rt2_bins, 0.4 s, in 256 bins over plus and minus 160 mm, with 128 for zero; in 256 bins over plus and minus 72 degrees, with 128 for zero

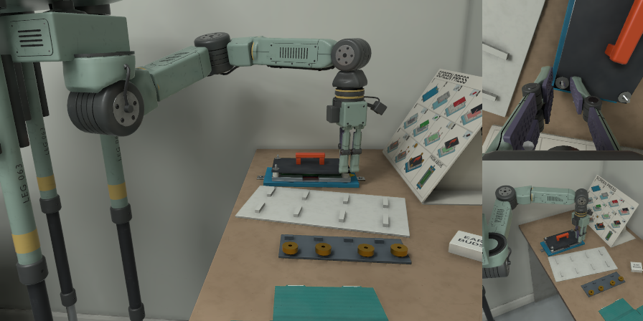R 666 276 58, 0 0 -100, -46 89 0, 23. Base. Camera 762 -627 339, -36 89 -29, 93 36 -4

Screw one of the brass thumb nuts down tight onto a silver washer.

0 128 123 152 128 128 132 203 128 128 128
